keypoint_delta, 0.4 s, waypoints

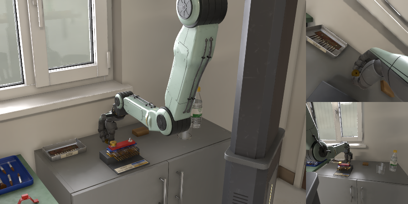R -192 808 1582, 0 100 0, -57 0 82, 21, tips 20 35 148, 31 75 149, 8 76 150, -14 51 68. Base. Camera 1653, 1 36 93, 100 -2 0

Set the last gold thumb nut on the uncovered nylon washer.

R528442479492500511509500486t501510497i499496499m500494498r500501499 B500500500
